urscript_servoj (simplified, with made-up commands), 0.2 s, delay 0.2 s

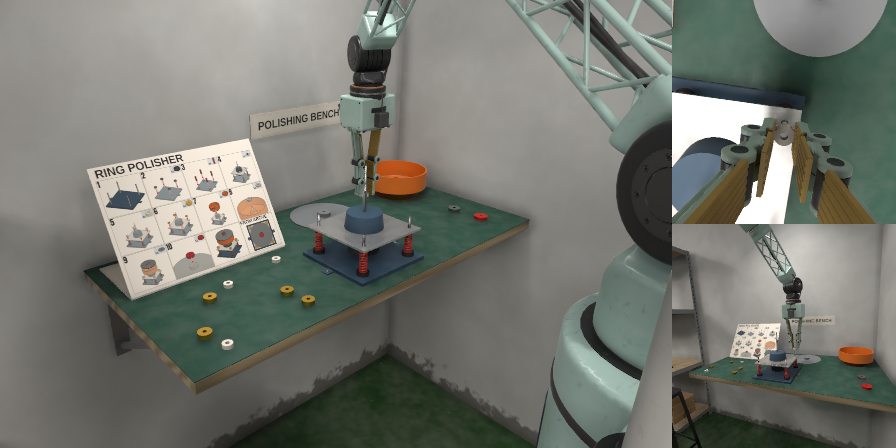R joints 23 54 81 0 44 -24, 870 -360 153, 0 0 -100, 1 -100 0, 20. Torso joints 227. Base. Camera -85 608 625, 68 -62 -39, -67 -74 1
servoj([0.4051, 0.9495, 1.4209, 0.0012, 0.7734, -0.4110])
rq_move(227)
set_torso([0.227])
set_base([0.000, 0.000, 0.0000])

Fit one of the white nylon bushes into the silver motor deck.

servoj([0.4057, 0.9652, 1.4211, 0.0026, 0.7574, -0.4123])
rq_move(242)
